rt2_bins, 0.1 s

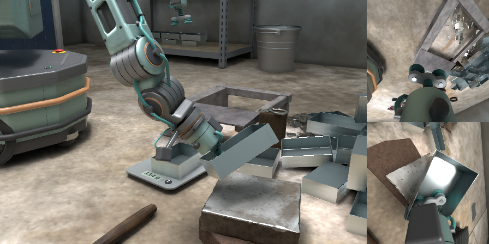R 564 -668 142, 68 -24 -69, 49 -56 67, 0. L 601 27 356, 7 -24 -97, 87 -45 17, 40. Camera 340 -1299 458, 19 93 -32, 98 -20 -1

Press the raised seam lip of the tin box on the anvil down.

0 128 127 129 117 123 136 255 128 128 128 128 128 128 0
